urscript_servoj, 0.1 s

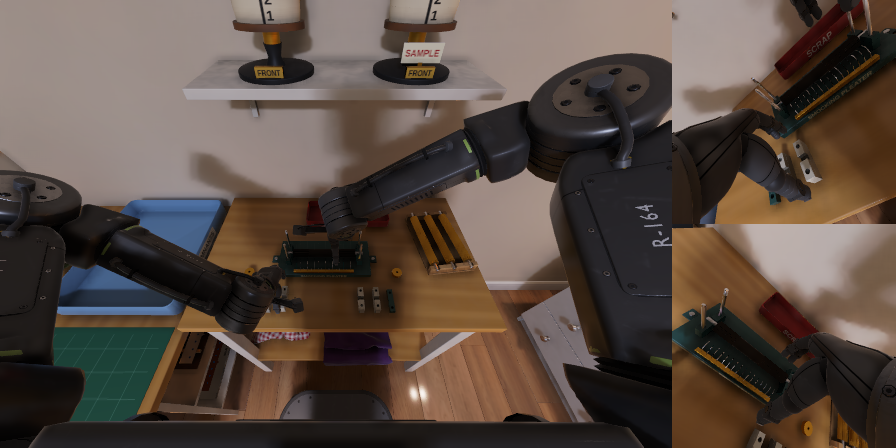R joints 112 13 -124 114 70 -62 109, 452 0 132, -17 0 -99, 98 -3 -17, 74, tips 13 -4 105, 20 83 105, 5 83 105, -8 34 55, -18 33 50. L joints 95 41 -133 142 25 -81 123, 368 142 60, 0 0 -100, -100 -10 0, 74, tips 13 4 104, 20 -82 106, 5 -83 106, -8 -34 56, -18 -33 50. Torso joints 720. Base. Head 0 49. Camera 131 1 587, 66 0 -75, 0 -100 0
servoj([1.9602, 0.2260, -2.1620, 1.9818, 1.2192, -1.0790, 1.8954]) # right
rq_move(20) # right
set_thumb([0.013, -0.004, 0.105]) # right
set_index([0.020, 0.083, 0.105]) # right
set_middle([0.005, 0.083, 0.105]) # right
set_ring([-0.008, 0.034, 0.055]) # right
set_little([-0.018, 0.033, 0.050]) # right
servoj([1.6604, 0.7078, -2.3252, 2.4700, 0.4311, -1.4167, 2.1554]) # left
rq_move(21) # left
set_thumb([0.013, 0.004, 0.104]) # left
set_index([0.020, -0.082, 0.106]) # left
set_middle([0.005, -0.083, 0.106]) # left
set_ring([-0.008, -0.034, 0.056]) # left
set_little([-0.018, -0.033, 0.050]) # left
set_torso([0.720])
set_base([0.000, 0.000, 0.0000])
set_head([0.0017, 0.8516])

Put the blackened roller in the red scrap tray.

servoj([1.8535, 0.1860, -2.0545, 1.7459, 1.3257, -1.1060, 1.6581]) # right
rq_move(19) # right
set_thumb([0.013, -0.005, 0.105]) # right
set_little([-0.017, 0.033, 0.050]) # right
servoj([1.6855, 0.7130, -2.3195, 2.4875, 0.4556, -1.4196, 2.1506]) # left
set_index([0.020, -0.083, 0.105]) # left
set_little([-0.018, -0.032, 0.050]) # left
set_head([0.0041, 0.8510])
